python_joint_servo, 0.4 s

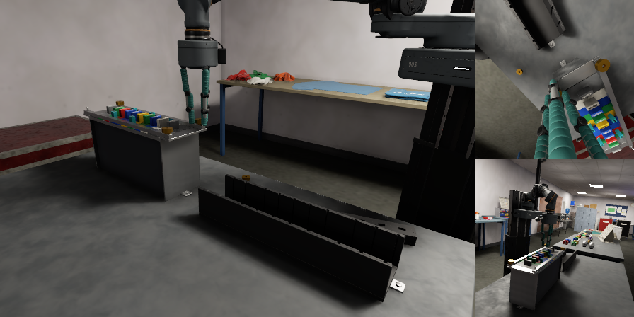R joints 31 -17 72 40 -23 81 -168, 693 -199 210, -1 0 -100, 75 66 -1, 30. Torso joints 887. Base. Camera 893 591 408, -34 -87 -36, -93 36 2
arm.servo_j([0.533, -0.300, 1.259, 0.690, -0.409, 1.419, -2.929])
arm.gripper.move(0.030)
torso.move(0.887)
base.move(0.000, 0.000, 0.000)

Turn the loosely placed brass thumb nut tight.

arm.servo_j([0.533, -0.298, 1.258, 0.691, -0.409, 1.419, -2.913])
arm.gripper.move(0.022)
